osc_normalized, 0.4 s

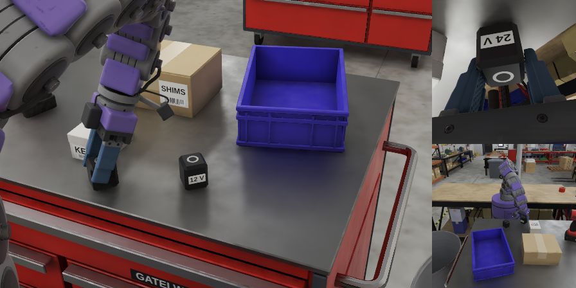R 490 13 38, -24 33 -91, -84 -55 2, 46. Camera -268 -290 578, 84 10 -53, 10 -99 -2

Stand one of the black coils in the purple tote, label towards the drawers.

[0.004, -0.004, 0.135, 0.013, -0.015, 0.000, 0.23]
